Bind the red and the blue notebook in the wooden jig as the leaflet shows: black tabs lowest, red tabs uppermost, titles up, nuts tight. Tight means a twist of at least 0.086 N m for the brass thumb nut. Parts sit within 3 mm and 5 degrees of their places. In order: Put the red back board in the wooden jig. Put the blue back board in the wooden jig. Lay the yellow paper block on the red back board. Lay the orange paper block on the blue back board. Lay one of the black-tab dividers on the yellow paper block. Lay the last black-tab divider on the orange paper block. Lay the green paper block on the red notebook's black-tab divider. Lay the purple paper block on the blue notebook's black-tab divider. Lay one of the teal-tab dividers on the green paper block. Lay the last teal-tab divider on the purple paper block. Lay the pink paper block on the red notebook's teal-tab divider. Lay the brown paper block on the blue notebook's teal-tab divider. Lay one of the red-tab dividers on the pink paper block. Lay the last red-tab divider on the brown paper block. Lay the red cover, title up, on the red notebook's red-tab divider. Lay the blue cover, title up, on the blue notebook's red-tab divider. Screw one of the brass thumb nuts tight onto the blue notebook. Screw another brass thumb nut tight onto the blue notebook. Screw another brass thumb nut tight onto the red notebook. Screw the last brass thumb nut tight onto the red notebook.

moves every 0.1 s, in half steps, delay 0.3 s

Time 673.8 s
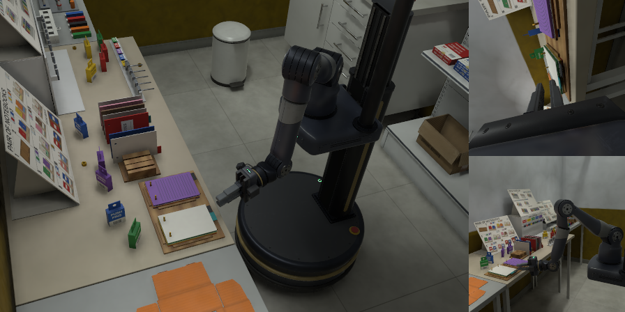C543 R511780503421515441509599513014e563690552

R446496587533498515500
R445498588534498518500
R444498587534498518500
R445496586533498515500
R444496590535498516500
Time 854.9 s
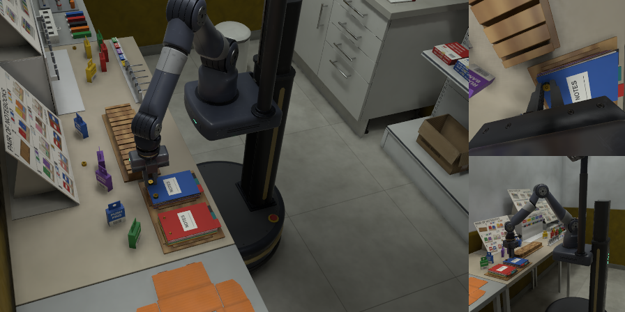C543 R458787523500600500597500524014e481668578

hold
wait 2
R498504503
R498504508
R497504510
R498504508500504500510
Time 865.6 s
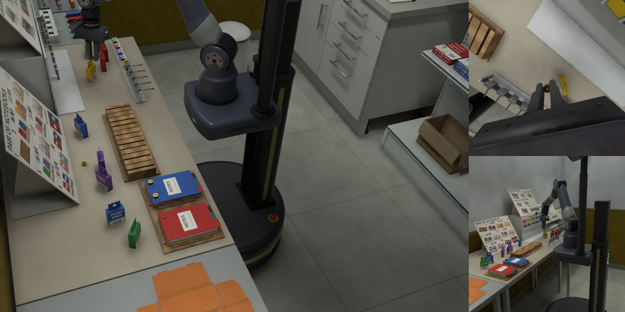C543 R392764652498599487401500514014e461656644

R553502403498452499500
R552502401498452499500
R551502402498450499500
R550504404498450499500
R550504404499452502500
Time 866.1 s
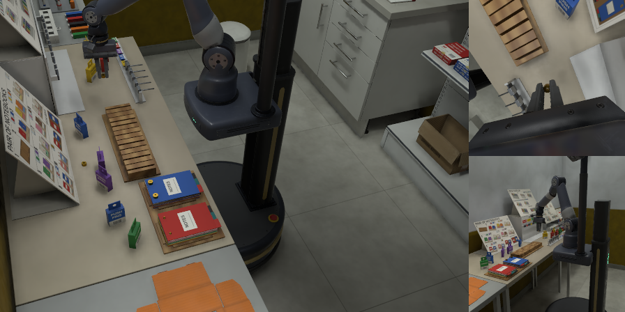C543 R406764626505599487405500468014e469651633

R550504404499452502500
R550506404498450499500
R550506404498450499500
R551506402498450499500
R551508402498450499500
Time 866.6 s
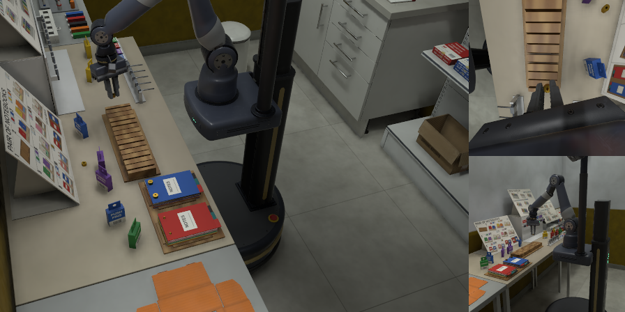C543 R420766599509599491430500429014e473650623

R548508403498450499500
R545508404498452499500
R547510405498452499500
R548510403498452499500
R547510405498452499500
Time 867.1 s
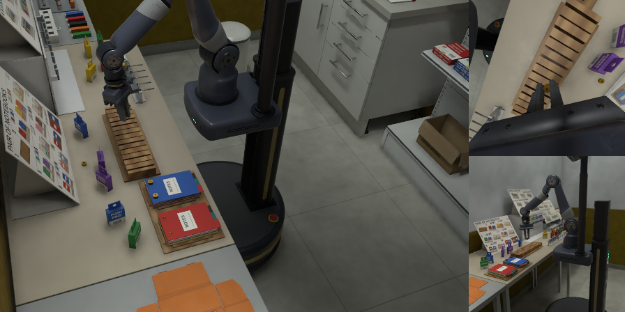C543 R432768575513599496466500406014e475652613

R548510403498450499500
R547510405498452499500
R547512405498452499500
R546512406500450500500
R544512405499450502500
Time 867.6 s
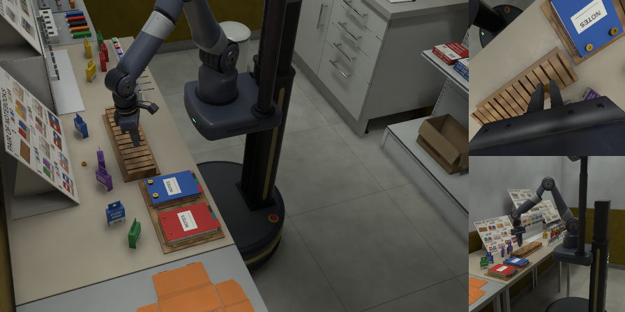C543 R447771546514599503516500401014e477658594

R544514405498452499500
R546514406498452499500
R547514405498452499500
R548514403498452499500
R545514408498454499500
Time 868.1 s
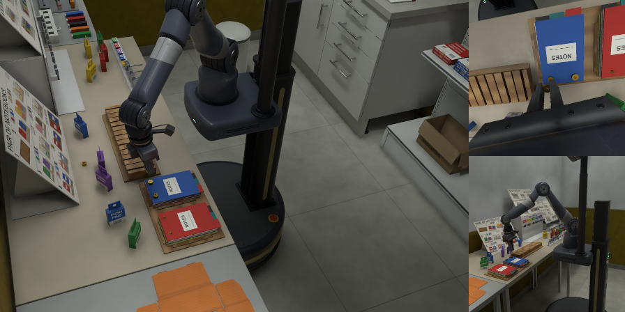C543 R459774522512599508555501417014e481667580

R541512415498456499500
R530512437498466499500
R523514458497476501500
R511508481
R505500496500498500500
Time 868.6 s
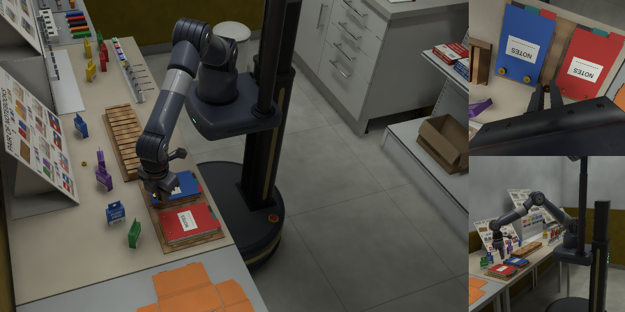C543 R472779495507599513587500451014e487685561

hold
R499498502500500500500
hold
hold
hold
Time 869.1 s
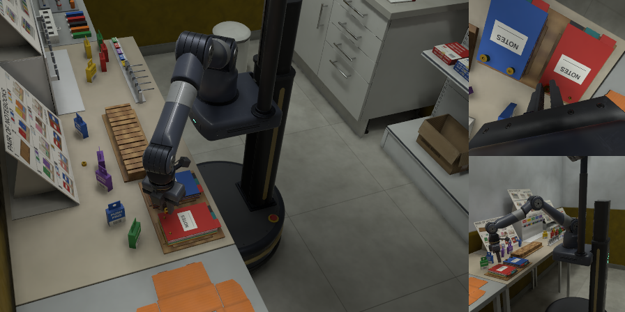C543 R474780491506599513591500458014e488687559

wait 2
R495510497
R492518490
R492518493
R497512498
R499512502
R502510501
hold
